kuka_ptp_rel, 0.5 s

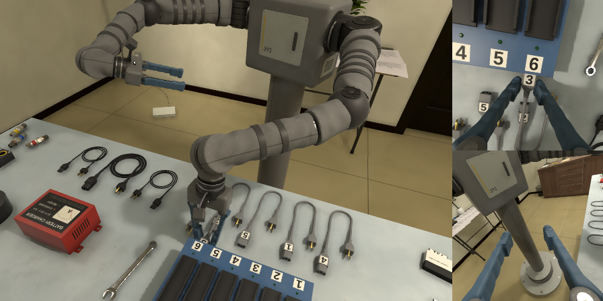R joints 95 33 -111 66 -66 140 24, 462 -145 289, -79 55 -28, 60 78 -17, 60. L joints 78 24 -89 58 -132 90 -151, 710 217 47, 16 5 -99, 34 -94 0, 24. Camera 1011 527 667, -60 -51 -61, -66 75 3

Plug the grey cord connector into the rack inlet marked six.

R: PTP_REL {A1 -0.02, A2 -0.04, A3 -0.02, A4 -0.09, A5 -0.05, A6 0.08, A7 -0.08}
L: PTP_REL {A1 0.08, A2 -0.10, A3 0.01, A4 -0.35, A5 0.10, A6 0.03, A7 -0.29}
L: GRIP(50.4)
